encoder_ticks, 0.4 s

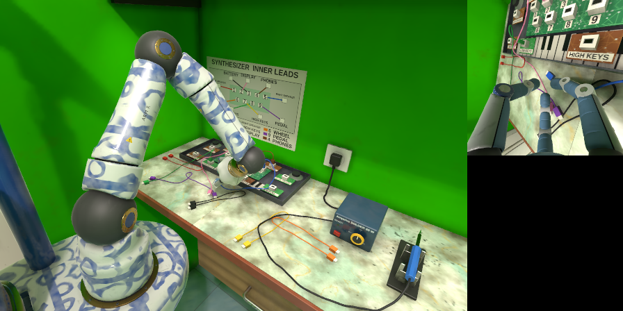R joints -31 34 -46 128 88 72 29, 468 132 934, 23 72 -65, -17 -63 -76, 21, tips 0 -19 146, 16 9 146, -16 9 147. Torso joints 524. Base. Camera -34 -445 1427, 61 63 -47, 73 -68 3
1690,2437,1526,3507,3053,2862,2383,21,0,-19,146,16,9,146,-16,9,147,524,0,0,2048

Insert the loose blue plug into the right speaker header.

1680,2480,1566,3472,3088,2849,2403,21,0,-19,146,16,9,146,-16,10,147,524,0,0,2048
